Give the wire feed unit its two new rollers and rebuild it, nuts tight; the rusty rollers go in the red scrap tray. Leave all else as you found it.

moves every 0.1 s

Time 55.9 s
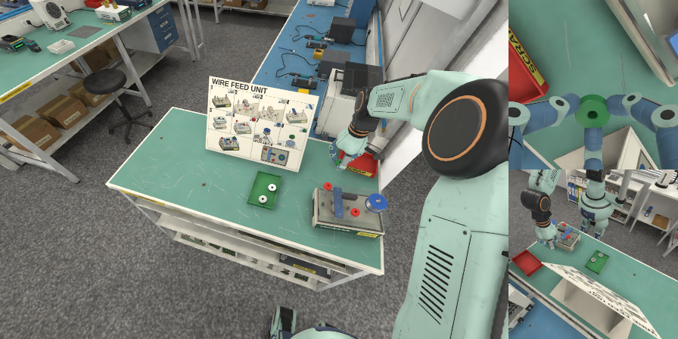C554 R578648364500600499401500487026t500478645i517512646m483510646e565540291

R486535532501521500500
R488539527501520501500
R493538518501516501500
R497535510501511500500
R499524504501505500500
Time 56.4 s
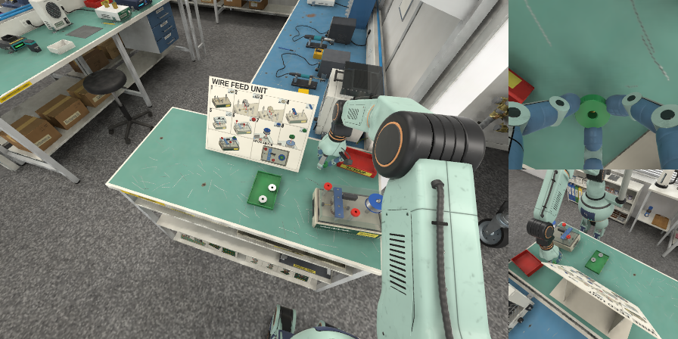C554 R572668376500600499402500519026t500478646i517512646m483510646e563560303

R499514501t500509497i489493495m513494494
R500507500t500507497i491494495m510495495
Rt500505498i493495497m508496497
R500501500t500502499i497499499m503499499
Rt500499500i500501500m499500500
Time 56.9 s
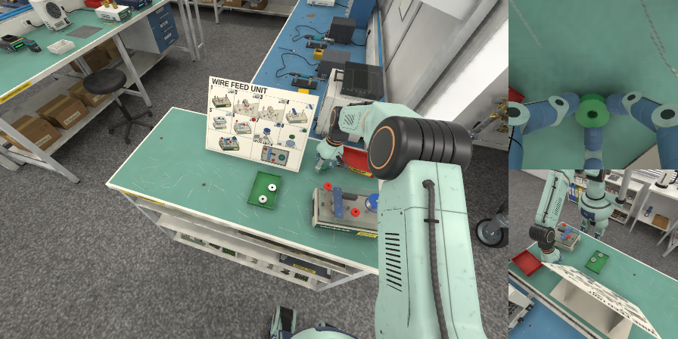C554 R572672376500600500402500520027t500477646i518512646m483510646e563562304

Rt500497500i502502500m497501500
Rt500496500i504503500m496502500
hold
Ri504502500m496503500
Rt500499500i503501500m497502500
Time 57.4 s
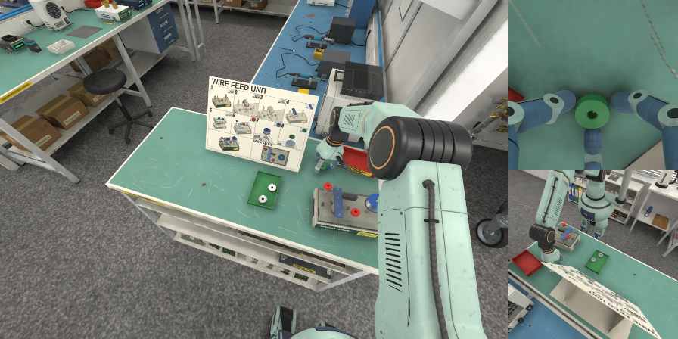C554 R572672376500600500402500520036t500473646i522515646m478512646e563562304

Rt500499500i503500500m497502500
Rt500498501
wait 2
R500492500
R501482499500501500500
R502471495500504500500
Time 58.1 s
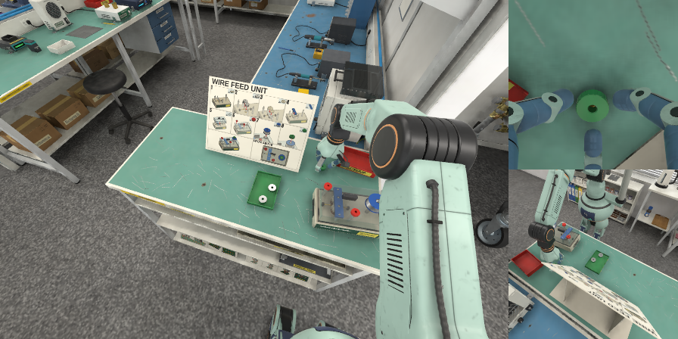C554 R572670376500600500402500520042t500471647i524515646m475514646e563560303

R504464489499507500500t500494500i506503501m494503501
R509461480499514500500t500487500i512506501m489507501
R513462472500520500500i511506500m489506500
R516464466500523500500
R516468463499524500500
